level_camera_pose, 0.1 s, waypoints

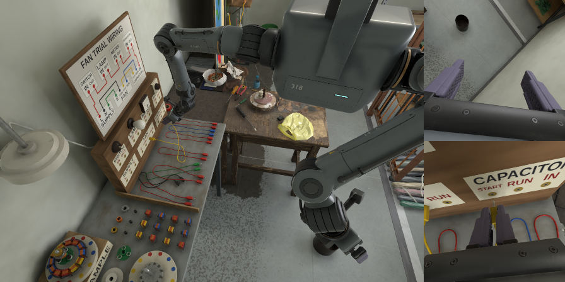R -302 940 962, -69 71 16, 23 0 97, 12. L 322 653 205, 52 85 2, 39 -22 -89, 94. Camera 1040, -3 76 65, 100 4 0
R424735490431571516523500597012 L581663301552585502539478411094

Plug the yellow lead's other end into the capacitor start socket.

R420735491431571516523500597000 L580663301552585502540478411094
